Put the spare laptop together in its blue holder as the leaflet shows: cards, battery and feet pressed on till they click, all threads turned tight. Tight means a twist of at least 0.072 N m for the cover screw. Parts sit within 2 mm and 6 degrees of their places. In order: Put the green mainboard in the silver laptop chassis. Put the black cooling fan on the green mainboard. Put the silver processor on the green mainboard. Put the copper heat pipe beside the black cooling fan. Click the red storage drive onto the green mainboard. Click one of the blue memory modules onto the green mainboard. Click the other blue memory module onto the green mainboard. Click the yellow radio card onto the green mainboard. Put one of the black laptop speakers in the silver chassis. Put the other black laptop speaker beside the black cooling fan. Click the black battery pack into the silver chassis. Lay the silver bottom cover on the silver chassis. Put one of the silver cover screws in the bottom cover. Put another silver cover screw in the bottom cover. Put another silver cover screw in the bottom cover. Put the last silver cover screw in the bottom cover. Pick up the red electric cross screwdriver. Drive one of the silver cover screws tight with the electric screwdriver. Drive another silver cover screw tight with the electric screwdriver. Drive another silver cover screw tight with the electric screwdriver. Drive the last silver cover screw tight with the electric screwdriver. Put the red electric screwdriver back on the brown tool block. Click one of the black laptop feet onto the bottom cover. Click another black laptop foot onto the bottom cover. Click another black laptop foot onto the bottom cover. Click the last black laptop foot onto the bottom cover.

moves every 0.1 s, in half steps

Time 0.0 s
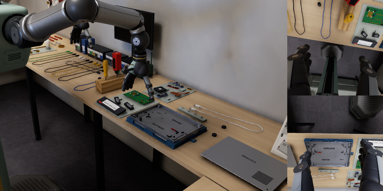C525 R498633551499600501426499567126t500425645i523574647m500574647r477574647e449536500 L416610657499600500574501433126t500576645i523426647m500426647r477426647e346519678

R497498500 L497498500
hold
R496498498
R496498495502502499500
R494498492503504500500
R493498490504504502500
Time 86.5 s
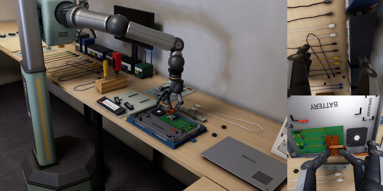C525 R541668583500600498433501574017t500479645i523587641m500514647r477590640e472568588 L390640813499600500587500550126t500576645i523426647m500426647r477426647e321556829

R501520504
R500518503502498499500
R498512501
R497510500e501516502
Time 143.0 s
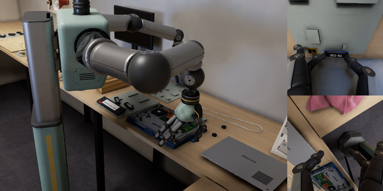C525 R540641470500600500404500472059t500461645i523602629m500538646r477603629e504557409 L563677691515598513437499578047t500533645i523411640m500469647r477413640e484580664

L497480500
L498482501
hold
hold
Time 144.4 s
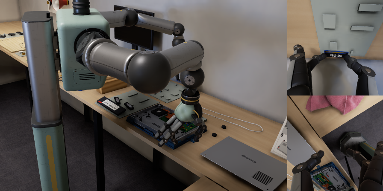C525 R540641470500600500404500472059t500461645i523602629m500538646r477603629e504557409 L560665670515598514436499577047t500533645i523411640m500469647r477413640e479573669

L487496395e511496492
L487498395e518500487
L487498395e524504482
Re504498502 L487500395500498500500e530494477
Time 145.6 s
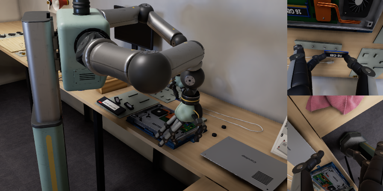C525 R540641470500600500404500472059t500461645i523602629m500538646r477603629e504557409 L552665601515598515433499575047t500533645i523411640m500469647r477413640e501564646

L485500396e544482422
L486498398500498500500e542496419
L485500396e539494411
L486508398e534490408
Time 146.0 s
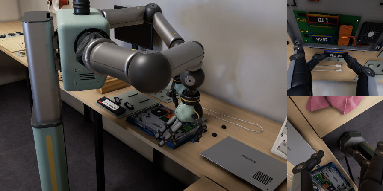C525 R540641470500600500404500472059t500461645i523602629m500538646r477603629e504557409 L550666579515598515433499574047t500533645i523411640m500469647r477413640e510561629

L486512401e529504408
L490512423e520516430
L491510447e512512449
L492506473e505508474
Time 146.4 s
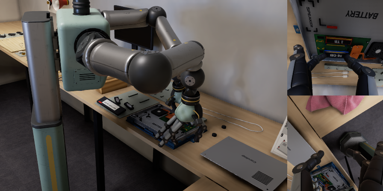C525 R540641469500600500404500472059t500461645i523602629m500538646r477603629e504556409 L548669563515598515433499574047t500533645i523411640m500469647r477413640e515562613

hold
hold
hold
L497498500500498500500
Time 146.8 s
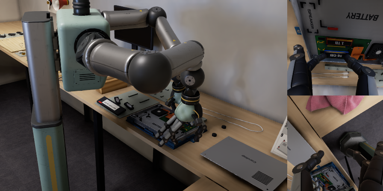C525 R540641470500600500404500472059t500461645i523602629m500538646r477603629e504557409 L548669563515598515433499574047t500533645i523411640m500469647r477413640e515562612

hold
hold
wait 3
L498498504
hold
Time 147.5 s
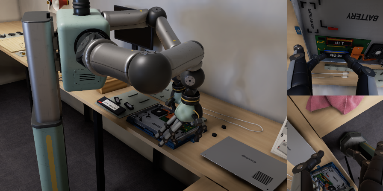C525 R540641470500600500404500472059t500461645i523602629m500538646r477603629e504557409 L548669563515598515432499573047t500533645i523411640m500469647r477413640e515562612

hold
hold
L500512503502500499500
L499524506503500498500
L499524506
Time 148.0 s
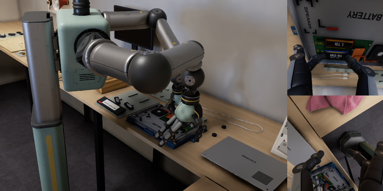C525 R540641470500600500404500472059t500461645i523602629m500538646r477603629e504557409 L548672564516597517432498573047t500533645i523411640m500469647r477413640e515564611

L501516504
L498512501
L496510501
L497506502
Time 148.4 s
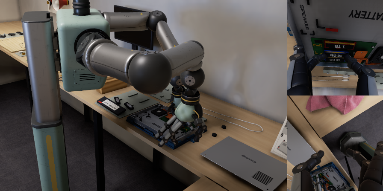C525 R540641470500600500404500472059t500461645i523602629m500538646r477603629e504557409 L548675564516597517432498573047t500533645i523411640m500469647r477413640e515567611

hold
hold
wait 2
L497502500
L499504498
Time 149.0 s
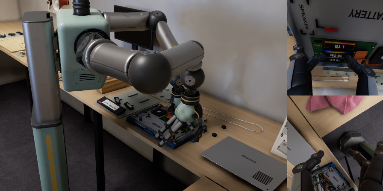C525 R540641470500600500404500472059t500461645i523602629m500538646r477603629e504557409 L548675564516597516432499573047t500533645i523411640m500469647r477413640e515567611

L499506498498500501500
L497506500
L497506500
hold
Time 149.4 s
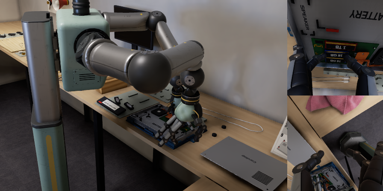C525 R540641470500600500404500472059t500461645i523602629m500538646r477603629e504557409 L548676564516598515432500573044t500532645i523410639m500470646r477413640e515567612

hold
hold
hold
L496500501
L496494501
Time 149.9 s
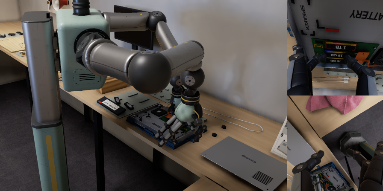C525 R540641470500600500404500472059t500461645i523602629m500538646r477603629e504557409 L548676563516598515432500573044t500532645i523410639m500470646r477413640e515567612

L497492500
L497494500
L498498501503500500500
L498502501
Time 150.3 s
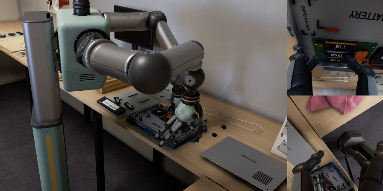C525 R540641469500600500404500472059t500461645i523602629m500538646r477603629e504557409 L548675563516598516432499573044t500532645i523411640m500470646r477413640e515567611

hold
hold
hold
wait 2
L497502502504502499500
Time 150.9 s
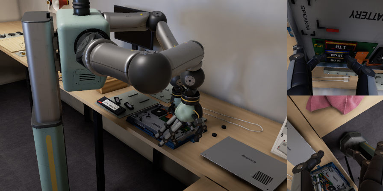C525 R540641470500600500404500472059t500461645i523602629m500538646r477603629e504557409 L548675563516597516432499574044t500532645i523410639m500470646r477413640e515567611

L497504502506502498500
L498506501504502499500
hold
L497506502
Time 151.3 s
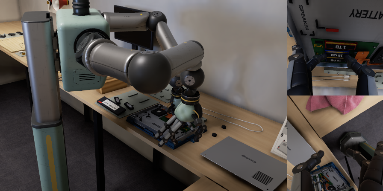C525 R540641470500600500404500472059t500461645i523602629m500538646r477603629e504557409 L548676563518597517433499574044t500532645i523409638m500470646r477413640e515567610

hold
hold
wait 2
L496500501
L496496501
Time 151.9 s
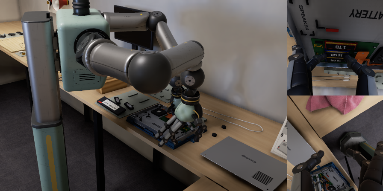C525 R540641470500600500404500472059t500461645i523602629m500538646r477603629e504557409 L548675563517597517433499574044t500532645i523409638m500470646r477413640e515567611

L497494500
L498494501
L497498502
L497502502
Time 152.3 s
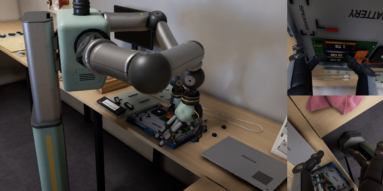C525 R540641469500600500404500472059t500461645i523602629m500538646r477603629e504557409 L548675563517597518433498574044t500532645i523410639m500470646r477413640e516567610

hold
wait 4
L498504501501500502500
L500506500500498503500
L498506501
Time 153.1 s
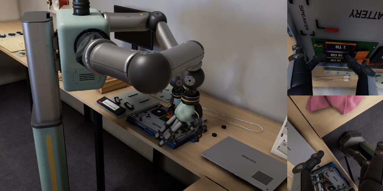C525 R540641470500600500404500472059t500461645i523602629m500538646r477603629e504557409 L548675563516597517433498574044t500532645i523409638m500470646r477413640e516567610

L498508501
L500506503502500503500
hold
hold
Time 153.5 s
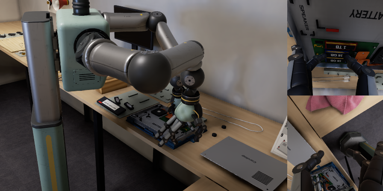C525 R540641470500600500404500472059t500461645i523602629m500538646r477603629e504557409 L549676563516597516433499574044t500532645i523408638m500470646r477413640e515568611

hold
hold
L498510501
L498514501
L497516502
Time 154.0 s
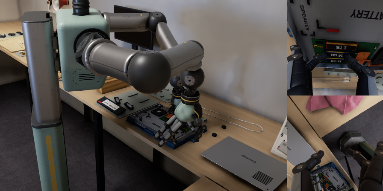C525 R540641470500600500404500472059t500461645i523602629m500538646r477603629e504557409 L549676563516597516433499574044t500533645i523406636m500471646r477413640e515568610

L497520502
L497524502
L495528504
L494530505
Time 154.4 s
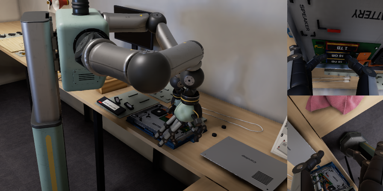C525 R540641469500600500404500472059t500461645i523602629m500538646r477603629e504556409 L549677563516597517432498574045t500535644i523405636m500472645r477413640e516569609

L495532506
hold
hold
hold
L495528506
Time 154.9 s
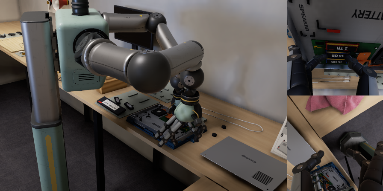C525 R540641469500600500404500472059t500461645i523602629m500538646r477603629e505556409 L549677563515597518433497574045t500535644i523404635m500472645r477413640e516569608

L495522506
L494514505e501504502
L494504505e500496500
L494498505e500492503
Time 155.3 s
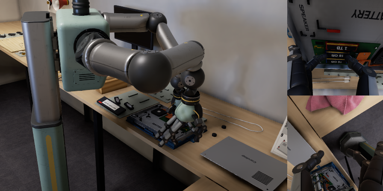C525 R540641470500600500404500472059t500461645i523602629m500538646r477603629e504556409 L549677563515597518433497574044t500534644i523404635m500472646r477413640e516568609

L494496505
hold
hold
hold
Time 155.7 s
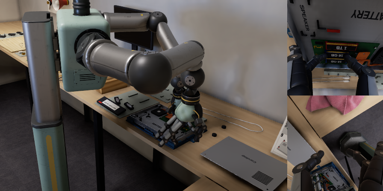C525 R540641469500600500404500472059t500461645i523602629m500538646r477603629e504557409 L549676563515597517432497574044t500533645i523405636m500471646r477413640e516567609

Li500501501m500505499
L496500505500500500500t500497500i500499499m500502500r500496498
Lt500501500i500497498m500498500r500491494
Lt500503500i500494495m500495500r500488492
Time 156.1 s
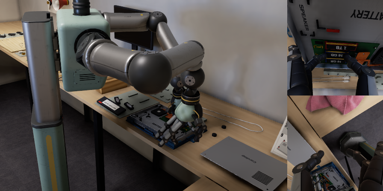C525 R540641470500600500404500472059t500461645i523602629m500538646r477603629e504557409 L549676563515597517432498574044t500533645i523404635m500471646r477410638e516567609

Lt500504500m500494500r500489491
Li500495496r500492493
Lt500502500i500497497
Lm500499500r500497498
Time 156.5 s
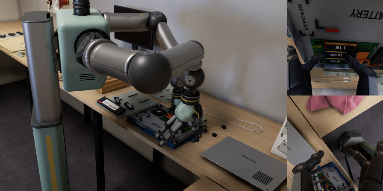C525 R540641470500600500404500472059t500461645i523602629m500538646r477603629e504557409 L549676564515597518432497574053t500536645i523399631m500465646r477398629e516567609

Li500498498r500499500
L497494500i500496497
L497488500r500501501
L498480501i500498498
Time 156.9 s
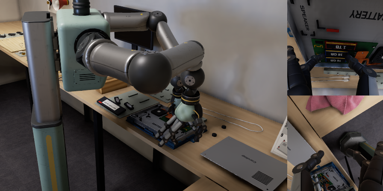C525 R540641470500600500404500472059t500461645i523602629m500538646r477603629e504557409 L548675563515597517432497574053t500536645i523398629m500465646r477397629e516567609

L498474504
L498468501
L497468500
L497480502
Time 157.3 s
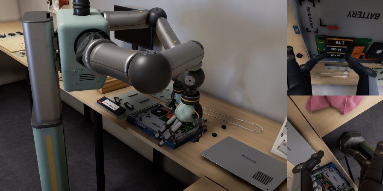C525 R540641470500600500404500472059t500461645i523602629m500538646r477603629e504557409 L549669563515597517433497574053t500536645i523397629m500465646r477398629e515563610

hold
L498498501
hold
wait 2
L502494523t500497500m500503500
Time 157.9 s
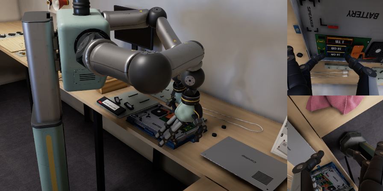C525 R540641470500600500404500472059t500461645i523602629m500538646r477603629e504557409 L549668563515597518432497574053t500536645i523398629m500465646r477398629e515563611

L509490548t500493500m500507500
L513486575t500490500m500510500
L516486595t500488500m500512500e480480567
L519488606t500498500m500501500
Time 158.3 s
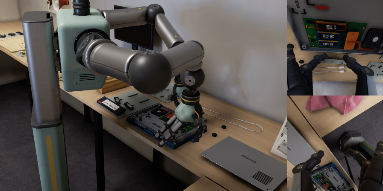C525 R540641470500600500404500472059t500461645i523602629m500538646r477603629e504557409 L551666575515597517432497574040t500530645i523398629m500472646r477398629e512560622

L519494606497500500500t500489497i500503502m500516495r500501501
L520498604t500499500i500499500m500501500r500500499
L522498606t500496501i500499499m500503501
L519498603t500496500i500499499m500504500r500500499e469490553
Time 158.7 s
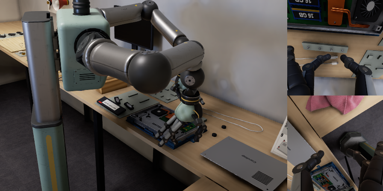C525 R540641470500600500404500472059t500461645i523602629m500538646r477603629e504557409 L557666601515598516432498574026t500524644i523398630m500480646r477400631e505558639

L520498604t500481493i500504503m500528488r500501500
L520496604t500499500i500499500m500500501r500496497
L519498606498498501500t500502501r500498498
L519498603m500485506
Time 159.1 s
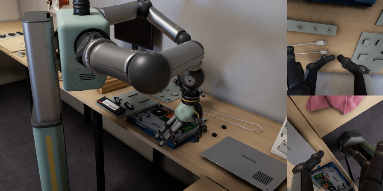C525 R540641470500600500404500472059t500461645i523602629m500538646r477603629e504557409 L562665624514598516432498573011t500517643i523398629m500488645r477402633e498557649

L519500603r500496496e477504530
L519498603499500498500r500493494e481504524
L520498604
L520500604e486520518
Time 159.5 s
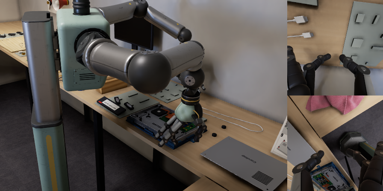C525 R540641470500600500404500472059t500461645i523602629m500538646r477603629e504557409 L567665646514598515432499573022t500520645i523397629m500481647r477399631e494558655

L518502601r500498498e494530512
L518512601e501532504
L518520598499500498500e510530493
L513522578e512536489
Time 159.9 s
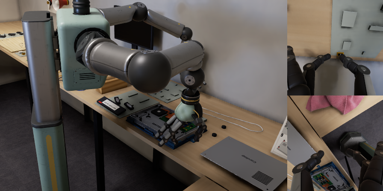C525 R540641470500600500404500472059t500461645i523602629m500538646r477603629e504557409 L571667666514598514432499573022t500521645i523397629m500481647r477397629e493564656

L511514554500500500500e515538486
L503506528
hold
hold
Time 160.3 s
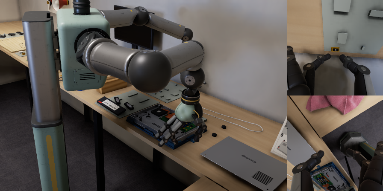C525 R540641470500600500404500472059t500461645i523602629m500538646r477603629e504556409 L573671676514598514432499573022t500521645i523397629m500481647r477397629e494569655

hold
hold
hold
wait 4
L500508500
